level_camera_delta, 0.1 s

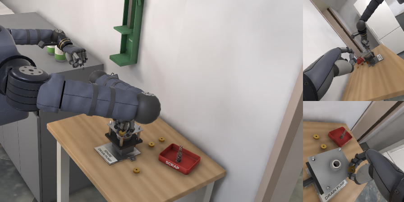R -10 827 1182, 0 100 0, 93 0 -37, 17, tips 15 30 124, 24 61 125, 6 62 126, -10 43 56, -22 42 51. L -231 757 1513, 43 77 -47, -52 64 57, 0, tips 32 -78 95, 29 -109 121, 6 -40 64, -10 -38 59, -22 -37 55. Camera 958, 6 50 86, 99 -12 0

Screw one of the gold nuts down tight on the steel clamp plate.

R500500502500529500485t504517494i498495498m499489495r500500500l500500500 L500501501500500500500t500499499i500499501m500500500r500500500l500500500
